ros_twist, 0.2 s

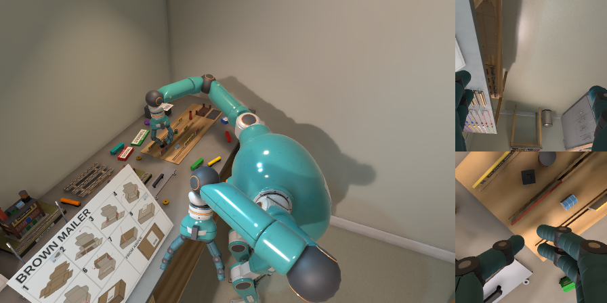R 467 -311 91, -8 -5 -100, -89 -45 10, 14, tips 0 -16 145, 12 14 147, -12 14 146. L 299 381 207, 12 46 -88, -96 27 1, 126, tips 0 75 145, 12 -74 147, -12 -74 147. Base. Camera 273 717 866, -9 -77 -63, -100 6 6

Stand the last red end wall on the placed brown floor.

right_twist: {linear: {x: -0.170, y: -0.215, z: -0.024}, angular: {x: 0.00, y: -0.03, z: -1.11}}
right_gripper: {position: 0.013}
right_thumb: {thumb_x: 0.000, thumb_y: 0.000, thumb_z: 0.000}
right_index: {index_x: 0.000, index_y: 0.000, index_z: 0.000}
right_middle: {middle_x: 0.000, middle_y: 0.000, middle_z: 0.000}
left_twist: {linear: {x: 0.000, y: 0.000, z: 0.000}, angular: {x: 0.00, y: 0.00, z: 0.00}}
left_gripper: {position: 0.126}
left_thumb: {thumb_x: 0.000, thumb_y: 0.000, thumb_z: 0.000}
left_index: {index_x: 0.000, index_y: 0.000, index_z: 0.000}
left_middle: {middle_x: 0.000, middle_y: 0.000, middle_z: 0.000}
cmd_vel: {linear: {x: 0.000, y: 0.000}, angular: {z: 0.00}}
